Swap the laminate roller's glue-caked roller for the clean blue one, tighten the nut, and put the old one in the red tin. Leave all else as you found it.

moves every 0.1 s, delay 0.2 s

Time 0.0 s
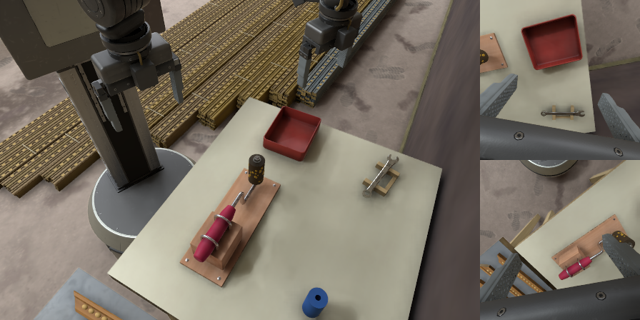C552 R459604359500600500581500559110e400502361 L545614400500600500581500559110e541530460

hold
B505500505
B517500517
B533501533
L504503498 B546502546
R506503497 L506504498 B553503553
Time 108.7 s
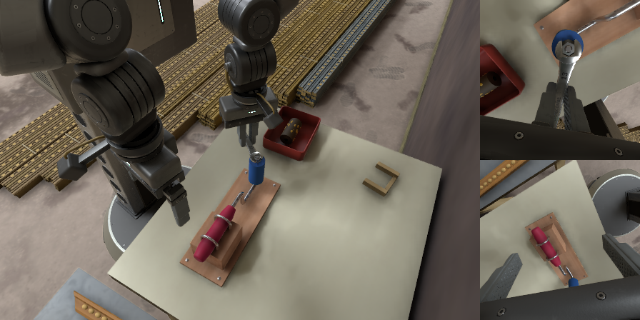C552 R468614321500600500428500570110e417526290 L504642374499600500405499470012e546546411

L506500501500509499500
L505500500
hold
hold
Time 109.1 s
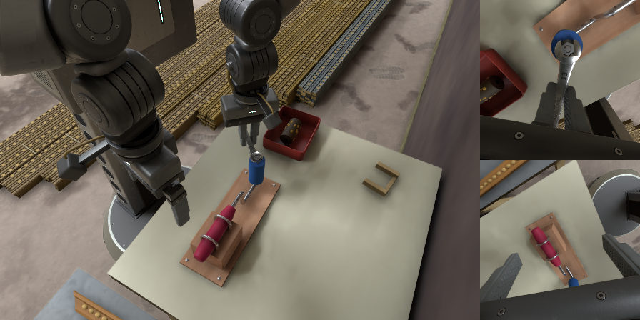C552 R467614321500600500428500570110e417526290 L505642374499600500403499476013e547546411

L506500500500507499500
L508500501500510499500
L508500501500509499500
hold
hold
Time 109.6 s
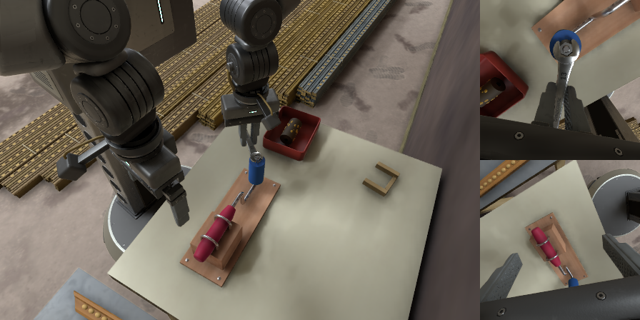C552 R467614321500600500428500570110e417526290 L505642374499600500402499480013e547546411

hold
L505500500500499498500
L502500500500493498500
L501500499500489499500
L498500500500488499500
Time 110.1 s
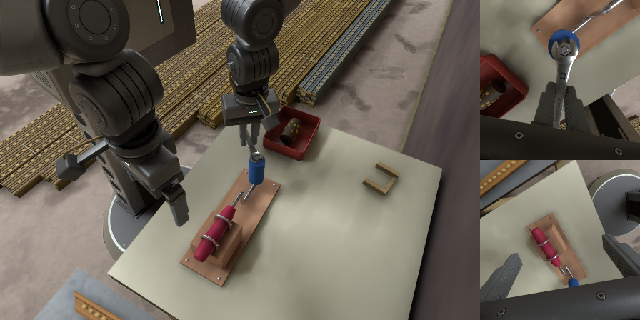C552 R467614320500600500428500570110e417526290 L505642374499600500402499481014e547546411

L494500506500492499500
L491499513500495499500
L499494516500495500500
L513489514500491500500
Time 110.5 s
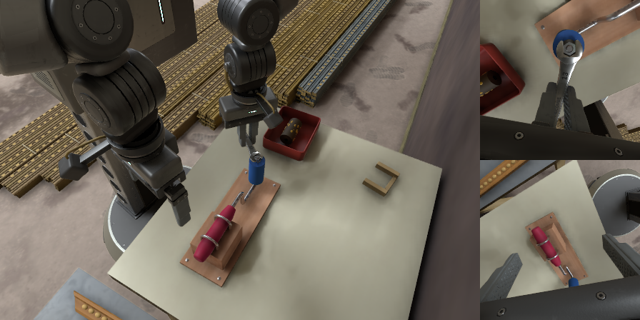C552 R468614320500600500428500570110e417526290 L504642375500600500405500468012e546546410

L534489506500484501500
L549491499500477500500
L558495495500471500500e519499532
L560496493500466500500
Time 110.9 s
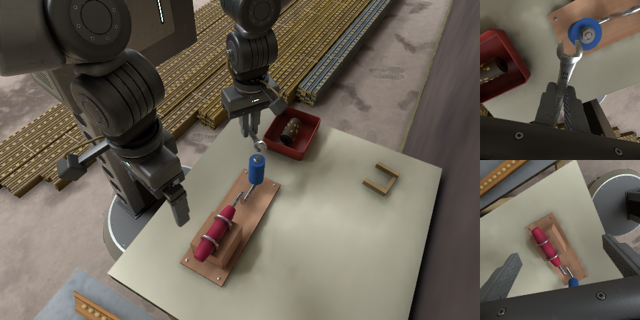C552 R467614321500600500428500570110e417526290 L508639379500600500410500457012e550544416

L560498493500460500500
L560500494500455499500
L560502494500452499500
L560504494500452499500
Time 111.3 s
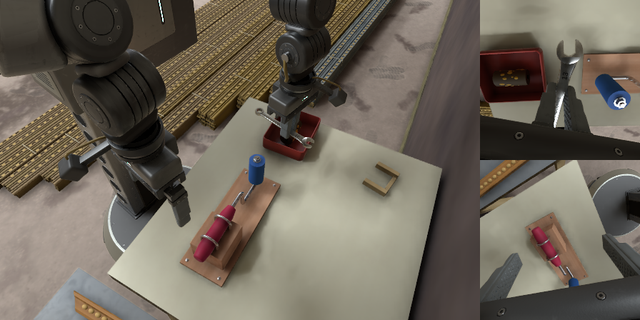C552 R468614320500600500428500570110e417526290 L530637377499600500436500423012e557545427

L559507493500453500500
L558512494500455500500e505515501
L556518494500458499500e503518496
L555524494500460499500e501522490
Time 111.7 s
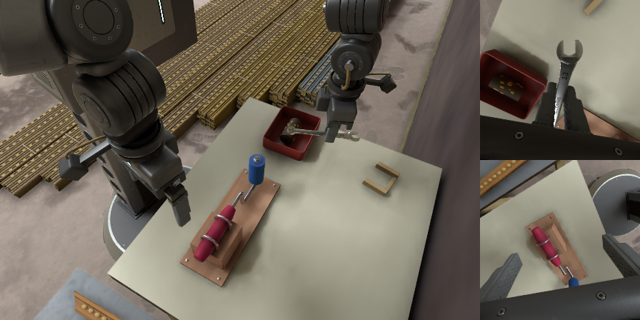C552 R468614320500600500428500570110e417526290 L553639375499600500494500400012e560550432

L551529493500464499500
L550533494500466499500
L544536494500470499500
L538537495500474499500
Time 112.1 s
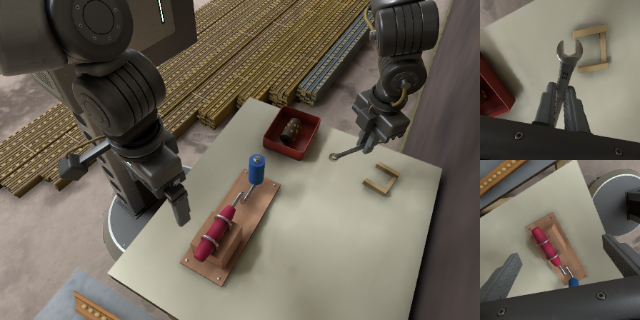C552 R468614321500600500428500570110e417526290 L574647373499600500546501411012e561558429

L524534496500484499500
L510529497500493499500
L501523498
L499517499
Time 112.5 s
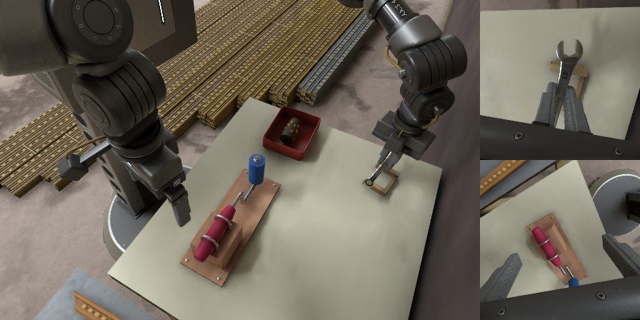C552 R468614320500600500428500570110e417526290 L589660371499600500574501432012e558571421

L499509500
hold
hold
hold
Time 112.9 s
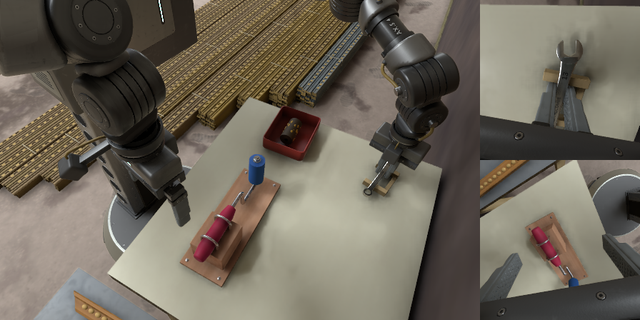C552 R468614321500600500428500570110e417526290 L589667371500600501574500433012e557576419

L500500500499500500512
hold
L500500500
hold
L500498500
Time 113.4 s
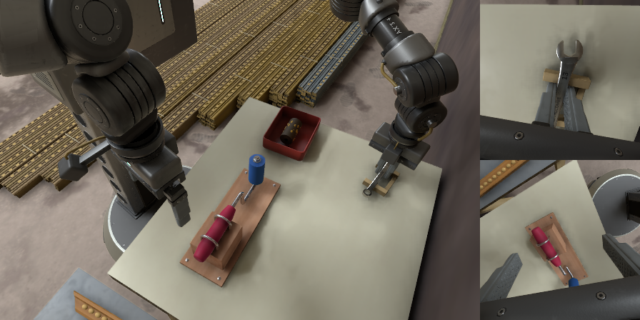C552 R468614320500600500428500570110e417526290 L589667371500600500574500433015e558576420

L500489500
L500477500500500500540
L500461500500500500540
L499449500500500500540
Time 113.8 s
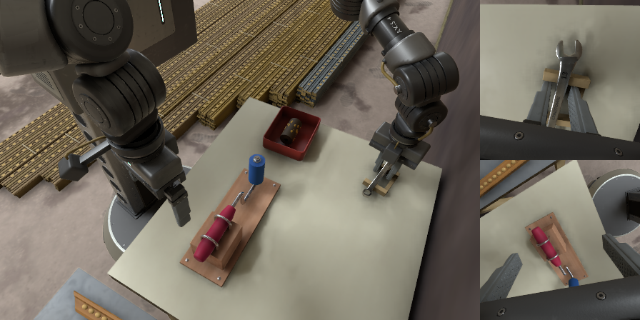C552 R468614320500600500428500570110e417526290 L589666371500600500574500433024e558575420

L500442500500500500540
L499445500500500500540e495459501
L500455500501500500536e493465500
L499468500e493474498
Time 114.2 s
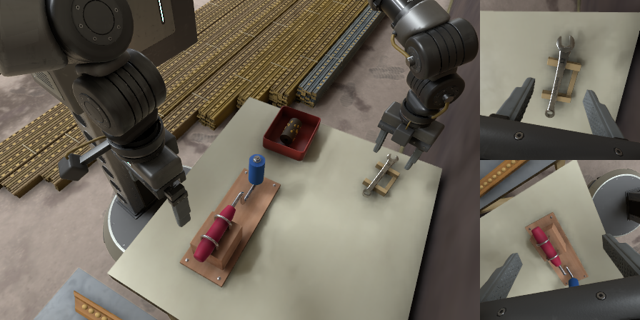C552 R468614321500600500428500570110e417526290 L589649371500600499574499433074e559564422

L500483501
L500493501500500501500
hold
hold
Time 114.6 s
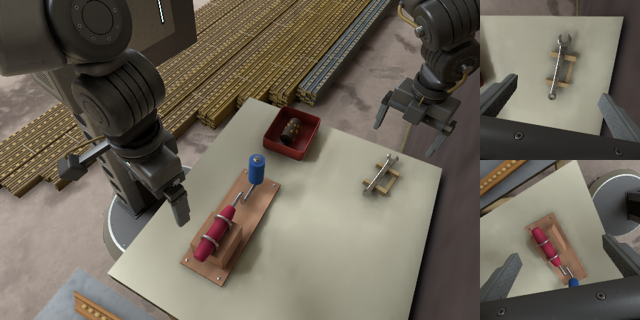C552 R468614320500600500428500570110e417526290 L589635371500600500574500433110e557553422

hold
hold
hold
hold
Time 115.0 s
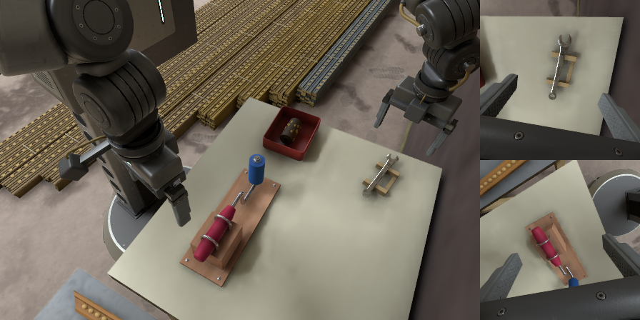C552 R468614321500600500428500570110e417526290 L589635371500600500574500433110e557553422

hold
L500500500
hold
hold
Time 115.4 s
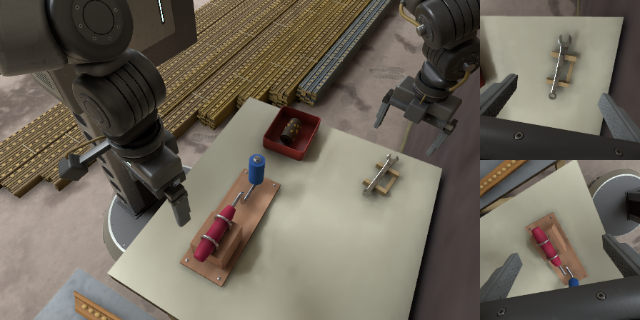C552 R468614320500600500428500570110e417526290 L589635371500600500574500433110e557553422

hold
hold
hold
hold
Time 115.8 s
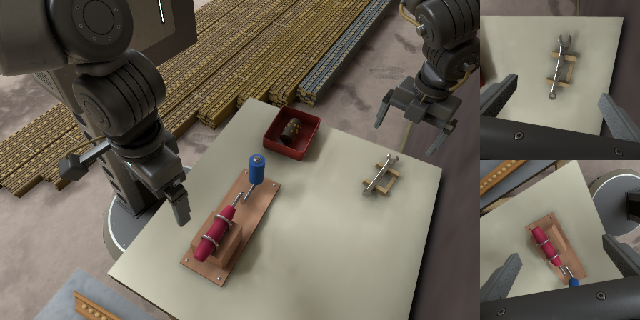C552 R468614321500600500428500570110e417526290 L589635371500600500574500433110e557553422

done
